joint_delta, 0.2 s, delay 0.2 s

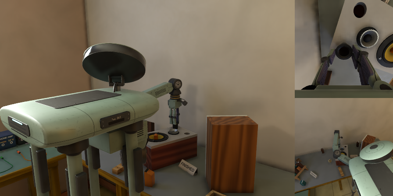R joints -56 110 80 72 74 105 64, 780 176 206, 0 0 -100, -99 -11 0, 48. Torso joints 603. Base. Camera -483 -776 701, 71 67 -21, 68 -73 -3

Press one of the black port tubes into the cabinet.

R488474514534514472487491 B500500500
